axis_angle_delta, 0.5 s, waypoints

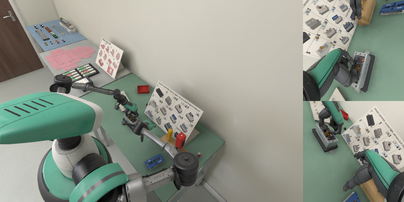R 395 72 134, 0 0 -100, 88 48 0, 96, tips 15 -12 123, 21 106 124, 4 106 125, -13 107 122, -28 104 102. L 427 283 79, -10 5 -99, -71 69 11, 6, tips 18 -32 107, 18 -60 108, 7 -45 63, -10 -42 56, -22 -41 51. Base. Camera 26 -442 1036, 45 55 -70, 77 -64 -1

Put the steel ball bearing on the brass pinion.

right position: 0.0 -0.1 0.1; thumb: 0.0 0.0 0.0; index: 0.0 0.0 0.0; ring: 0.0 0.0 0.0
left position: 0.0 0.0 -0.7; rotation: 0.64 0.77 -0.07 0.2; gripper: 0.0; thumb: -0.1 -0.3 -0.2; index: 0.1 0.6 -0.3; middle: 0.0 0.0 0.0; ring: 0.0 -0.1 -0.1; little: 0.0 -0.1 -0.1
base: 0.0 0.0 0.1
